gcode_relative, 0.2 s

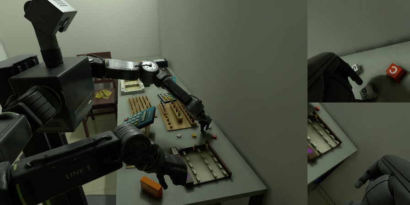R 472 -317 212, 0 0 -100, 91 42 0, 14, tips 13 21 105, 13 58 106, 6 36 62, -8 33 55, -18 33 50. L 650 186 23, -1 0 -100, -61 -79 0, 15, tips 12 -20 104, 13 -59 106, 6 -36 62, -8 -34 55, -18 -32 50. Base. Camera 475 -685 640, -9 89 -45, 100 6 -7

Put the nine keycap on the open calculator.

T1 G91 G1 X0.0 Y0.0 Z0.0 A0.0 B0.0 C0.0 S13.3
T2 G91 G1 X0.6 Y-0.4 Z-4.2 A0.0 B0.0 C0.0 S7.3
T2 M100 (thumb) 0.9 -5.1 0.0
T2 M100 (index) 0.0 6.1 0.0
